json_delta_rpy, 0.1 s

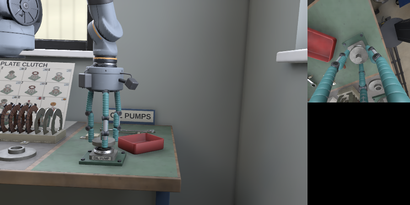R 472 -229 921, 0 0 -100, -97 -25 0, 62. Base. Camera -308 -371 1129, 99 1 -13, 1 -100 4

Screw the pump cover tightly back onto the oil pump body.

{"arm": {"position": {"x": 0.0, "y": 0.2, "z": -2.4}, "grip": 0.42}}
